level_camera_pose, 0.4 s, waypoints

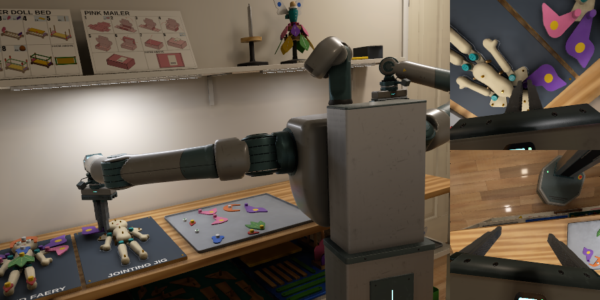R 647 244 1492, 0 100 0, -98 0 -19, 128. L -519 523 1391, 0 100 0, -97 0 24, 13. Base. Camera 1356, -1 18 98, 100 8 0
R662561623500600500402500481128 L370631598500600500403500524013 B500500500

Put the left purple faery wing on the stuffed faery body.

L370634598500600500403500524013
